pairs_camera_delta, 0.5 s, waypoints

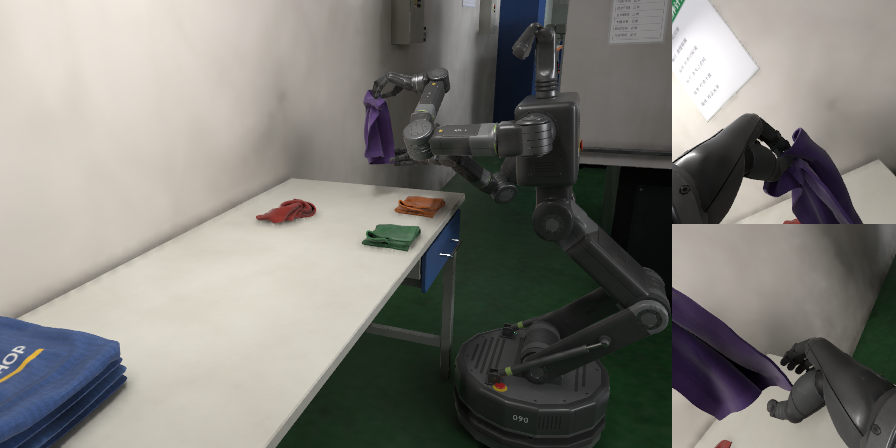R 207 -249 2065, -97 23 7, -1 -33 94, 56, tips 15 11 124, 21 82 125, 4 82 125, -13 83 122, -27 85 109. L 153 -455 1981, -68 57 46, 65 75 4, 0, tips 15 -41 124, 22 -55 127, 4 -57 125, -12 -49 121, -28 -50 109. Base. Camera 1405, -3 -94 -33

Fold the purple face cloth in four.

R: position x=-11 y=+2 z=+3 rotation rx=+0.2 ry=+0.6 rz=+0.3 grip=-1 index index_x=+0 index_y=+0 index_z=+0 ring ring_x=+0 ring_y=+0 ring_z=+0 little little_x=+0 little_y=+0 little_z=+0 | L: position x=+0 y=+0 z=+0 thumb thumb_x=+6 thumb_y=-38 thumb_z=-23 index index_x=-3 index_y=+27 index_z=-13 middle middle_x=+0 middle_y=+10 middle_z=-5 ring ring_x=+0 ring_y=+0 ring_z=+0 | base forward=+0 left=+0 turn_left=+0.0
